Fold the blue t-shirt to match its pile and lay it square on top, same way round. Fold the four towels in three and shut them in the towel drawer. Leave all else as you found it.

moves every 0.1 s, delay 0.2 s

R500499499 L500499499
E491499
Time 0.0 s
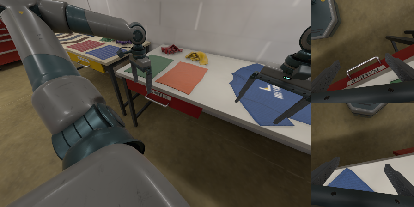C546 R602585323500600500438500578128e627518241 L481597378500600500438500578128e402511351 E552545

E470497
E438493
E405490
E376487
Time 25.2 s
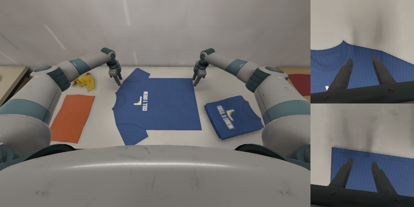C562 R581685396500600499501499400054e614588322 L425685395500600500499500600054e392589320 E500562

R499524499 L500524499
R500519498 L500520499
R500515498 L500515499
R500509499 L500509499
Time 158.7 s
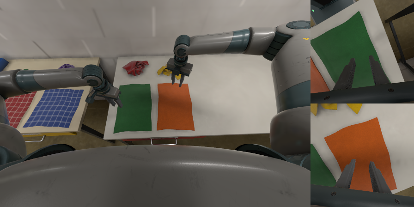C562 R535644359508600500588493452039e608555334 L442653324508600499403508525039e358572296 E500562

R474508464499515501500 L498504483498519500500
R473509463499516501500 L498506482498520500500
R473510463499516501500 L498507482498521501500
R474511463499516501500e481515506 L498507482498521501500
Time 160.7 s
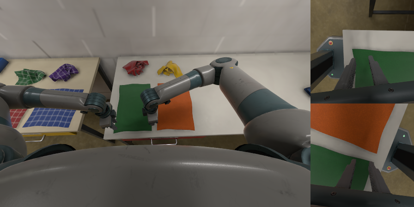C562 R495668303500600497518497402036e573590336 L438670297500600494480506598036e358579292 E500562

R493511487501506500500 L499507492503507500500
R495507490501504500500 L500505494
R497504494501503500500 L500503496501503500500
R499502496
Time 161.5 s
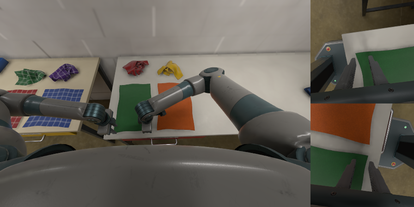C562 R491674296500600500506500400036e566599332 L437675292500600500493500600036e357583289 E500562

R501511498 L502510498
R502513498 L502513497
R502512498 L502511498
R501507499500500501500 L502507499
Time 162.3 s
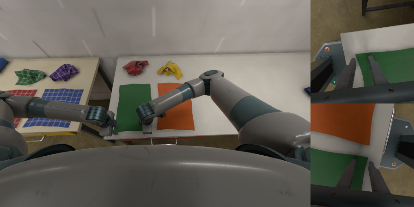C562 R491679296500600500507500400036e567601331 L438679292500600500493500600036e358585288 E500562

hold
R501500499
R501501499 L501501499
L501502499
R501501499 L501502499
L501502499
R501501499 L501502499
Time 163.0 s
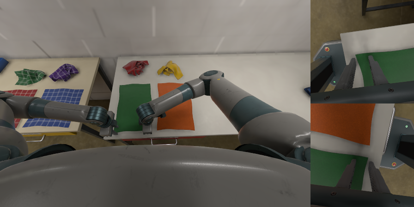C562 R491680296500600500507500400036e567602330 L438680292500600500493500600036e358586288 E500562

R501501499 L501502499
R501502500 L501502499
R501502500 L500502499
R501502500
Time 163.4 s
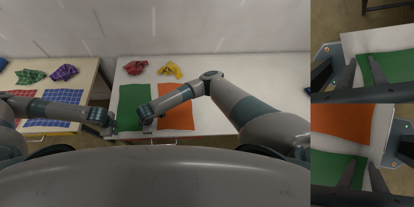C562 R491680296500600500507500400036e567602330 L438681292500600501493499600036e358586288 E500562

R501502499
hold
hold
hold
R501502499500500500496 L501501499500500500494
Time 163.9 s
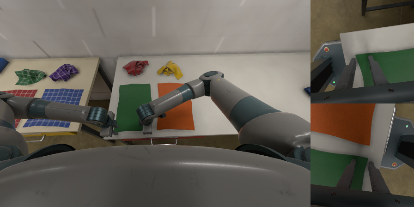C562 R490681296499600500507500400036e567602330 L437681292500600501493499600036e358586288 E500562

hold
R501501499 L501502499
R501501499499500500497
L501501499499500500500
hold
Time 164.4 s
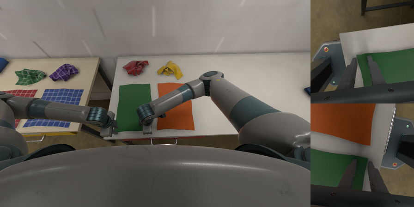C562 R491681296499600501506501400032e567602330 L438681292500600501493499600030e358586288 E500562

R501502498500500500497 L501501499499500500496
hold
L500502498
hold
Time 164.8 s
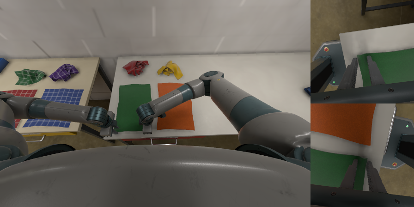C562 R490681296499600500506500400027e568602330 L438681292500600501493499600026e358586288 E500562

R501501498499500500495 L500501498499500500495
hold
R501502498 L501502498
hold
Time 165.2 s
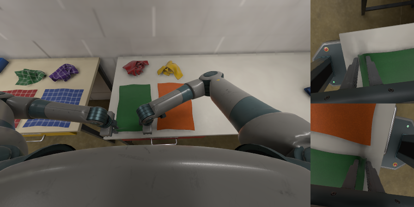C562 R490681296499600501506501400022e567602330 L437681292500600501494499600022e357586288 E500562

R501502498499500500495 L501502498500500500496
L501501498
hold
R501501498 L500502498
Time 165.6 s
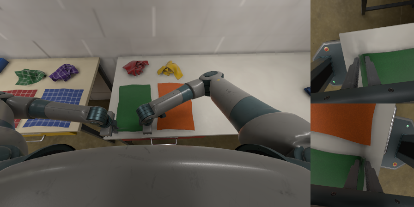C562 R490681296499600500506501400017e567602330 L438681292500600501494499600018e357586288 E500562

R501501498500500500495 L500502498499500501494
hold
R502502498
hold
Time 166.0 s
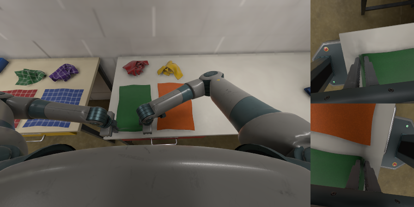C562 R490681296499600500506500400013e567602330 L438681292501600501494499600012e357586288 E500562

R502502498499500499495 L500501498499499500495
hold
R501502499 L500502498
L500502498500500500500
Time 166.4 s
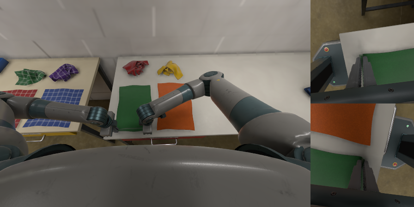C562 R490681296499600501506501400007e567602330 L438681292500600501494499600006e358586288 E500562

hold
hold
R501501499
hold
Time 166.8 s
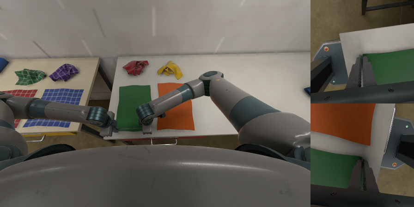C562 R490681296500600500506500400007e567602330 L438681292501600501493499600006e357586288 E500562

hold
R501502498
hold
hold
hold
hold
hold
hold
hold
hold
hold
hold
hold
R501501499
hold
R501502499
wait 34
R501500499 L500500499499500501500
R501498500498500500500 L500498500498500501500
R501494501497500500500 L500495501496500500500
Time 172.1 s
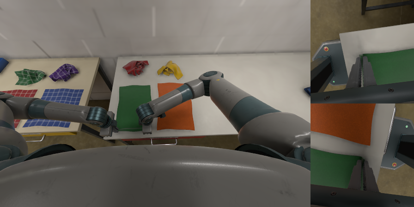C562 R490681296500600500506500400007e567602330 L437681292501600501493499600006e357586288 E500562

R501489504495500500500 L500490504494500500500
R501484506493500500500 L501485506492500500500
R501481509491500500500 L501481509491500500500
R501478513490500500500 L501477513490500500500
